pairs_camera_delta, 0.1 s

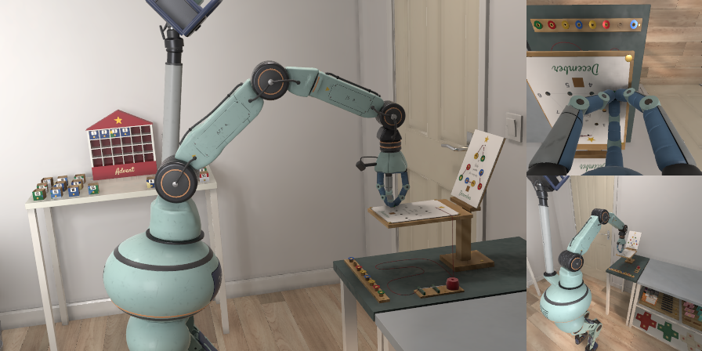R 369 74 1784, 7 97 23, 34 -24 91, 4, tips 0 -7 147, 8 5 147, -11 6 146. Base. Camera 1517, -7 -97 -24

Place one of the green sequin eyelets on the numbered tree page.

position x=+1 y=+12 z=+3 rotation rx=+0.0 ry=+0.0 rz=+0.2 grip=-3 thumb thumb_x=+0 thumb_y=+8 thumb_z=-4 index index_x=-9 index_y=-5 index_z=-5 middle middle_x=+8 middle_y=-5 middle_z=-5 | base forward=+0 left=+0 turn_left=+0.0
